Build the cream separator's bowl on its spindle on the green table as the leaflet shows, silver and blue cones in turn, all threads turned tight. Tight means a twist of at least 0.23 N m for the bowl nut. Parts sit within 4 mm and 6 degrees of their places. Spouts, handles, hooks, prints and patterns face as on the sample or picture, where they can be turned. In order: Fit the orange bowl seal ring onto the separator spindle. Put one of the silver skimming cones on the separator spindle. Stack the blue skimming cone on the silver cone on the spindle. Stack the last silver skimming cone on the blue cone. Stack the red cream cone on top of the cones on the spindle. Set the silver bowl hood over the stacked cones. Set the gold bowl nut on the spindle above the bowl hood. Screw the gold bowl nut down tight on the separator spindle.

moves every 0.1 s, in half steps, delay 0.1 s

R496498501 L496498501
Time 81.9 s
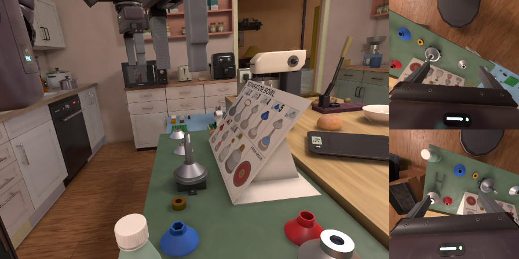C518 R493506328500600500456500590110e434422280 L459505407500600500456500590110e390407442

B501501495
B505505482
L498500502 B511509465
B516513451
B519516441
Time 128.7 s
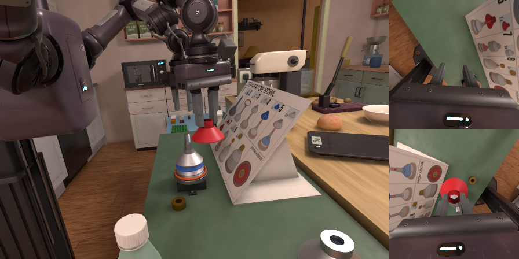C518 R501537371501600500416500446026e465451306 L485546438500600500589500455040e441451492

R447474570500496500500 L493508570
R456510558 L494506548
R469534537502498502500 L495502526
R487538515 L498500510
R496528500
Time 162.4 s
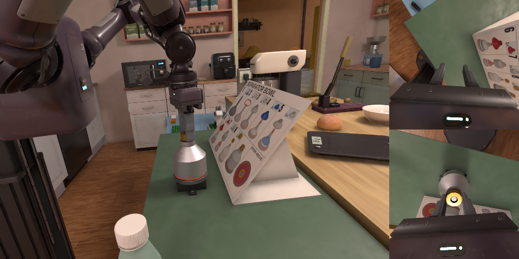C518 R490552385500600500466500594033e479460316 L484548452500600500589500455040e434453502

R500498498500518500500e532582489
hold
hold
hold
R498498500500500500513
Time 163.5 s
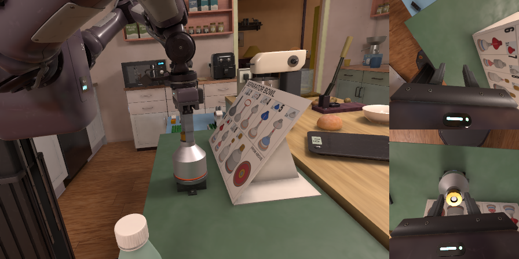C518 R490552385500600500478500598046e484473313 L484548452500600500590500455040e434453502

R496500500500466500500e492474504
R496500500500424500500e478436511
R498498500500400500500e469420517
R498498500500392500500
R498498500500392500500
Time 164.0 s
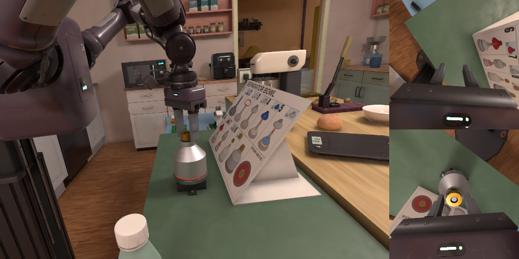C518 R490552385500600500428500569046e479461315 L484548452500600500590500455040e434453502

R498498498500392500500
R498498498500392500500
R498500500500392500500e500498504
R498498500500392500500
R498498500500392500500e498494504
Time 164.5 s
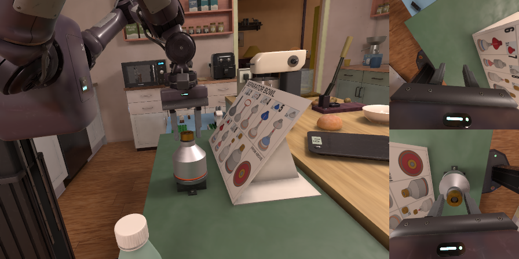C518 R490552385500600500403500474046e477456317 L484548452500600500590500455040e434453502

R498498500500392500500
R498500500500392500500
R498500498500392500500e496488506
R498498500500392500500e506508498
R498498500500392500500
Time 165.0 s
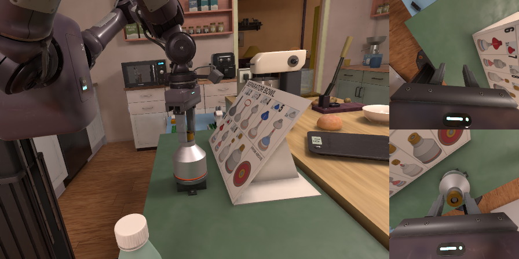C518 R490552385500600500472500404046e475453318 L484548453500600500590500455040e434453502

R498500500500392500500e500496504
R498498500500392500500e502498502
R498498498500392500500e506508498
R498500498500392500500
R498500500500390500500e498494504
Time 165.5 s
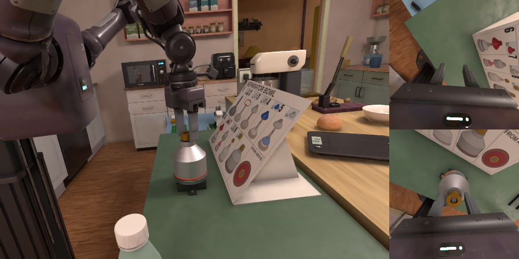C518 R490552385500600500568500426046e476454318 L484548453500600500590500455040e434453502

R498498500500392500500e506508498
R498498500500392502500e506510498
R498500500500392502500
R498498500500392500500e498494504
R496498500500392500500e502498502
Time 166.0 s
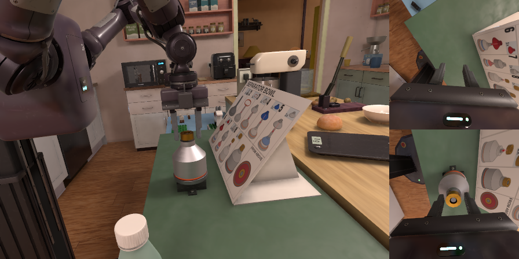C518 R490552385500600500598500520046e475453318 L484548452500600500589500455040e434453502

R498500498500392500500e508510498
R498500498500392500500e506508498
R498498500500392500500
R498498500500424500500
R498498500500468500500
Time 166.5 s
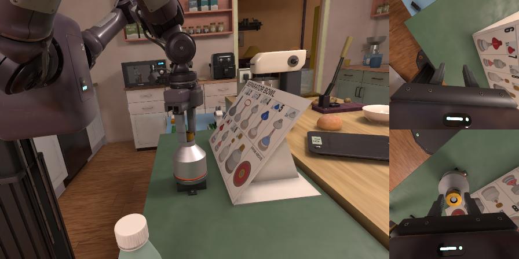C518 R490552385500600500536500593046e475453318 L484548452500600500589500455040e434453502

hold
hold
R498500500500502500480
hold
R498498500
hold
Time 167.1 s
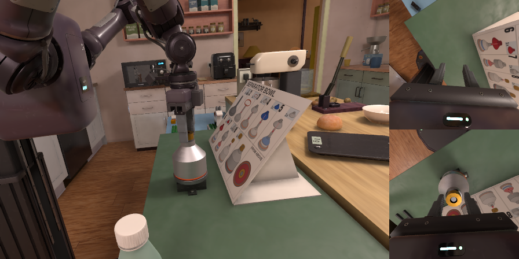C518 R490552385500600500530500595046e475452319 L484548452500600500590500455040e434453502

hold
hold
hold
R498498500500532500500e508512496
R498498500500576500490
